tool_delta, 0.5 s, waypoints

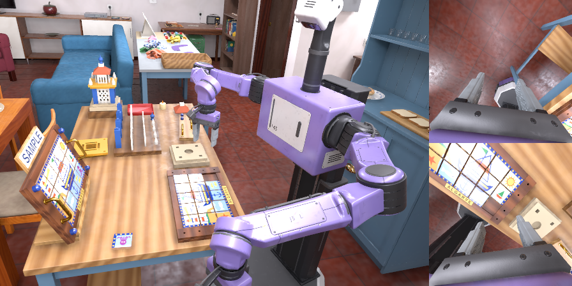R -2 554 1044, 0 100 -1, -89 0 45, 67. L 66 648 432, 1 100 1, -60 0 80, 67. Base. Camera 733, 3 48 88, 100 -6 0

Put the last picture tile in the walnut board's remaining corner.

R419583484499499540500 L513504521499501498500 B500500500
